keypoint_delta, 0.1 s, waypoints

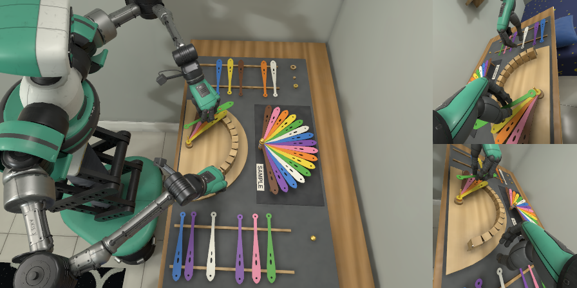R -31 866 379, -2 100 1, 69 1 72, 21, tips 15 29 125, 24 64 126, 6 65 126, -10 40 66, -21 39 59. L -48 855 634, 0 100 1, -60 0 80, 7, tips 14 -32 125, 25 -52 126, 7 -55 126, -10 -41 61, -21 -40 55. Base. Camera 1768, -1 85 53, 100 1 0

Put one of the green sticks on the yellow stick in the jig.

R503500474492499502509500496t500500500i500500500m500500500r500500500l500501499 L501500488508501493498501503t501489498i499504498m499505498r500500500l500500500 B500500500
